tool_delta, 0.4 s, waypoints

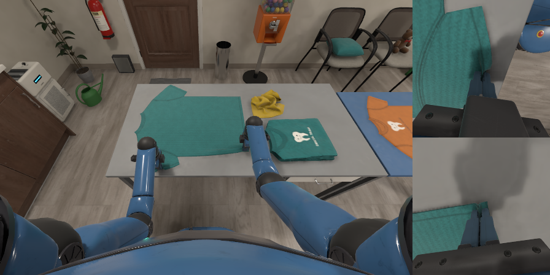R 225 836 489, 0 100 -1, 1 -1 -100, 6. L -254 836 373, 0 100 0, 1 0 -100, 5. Base. Head 0 56. Camera 1633, 0 83 56, 100 0 0

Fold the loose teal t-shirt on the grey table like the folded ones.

R500500482500500500501 L500500483500500500502 B500500500 E499500
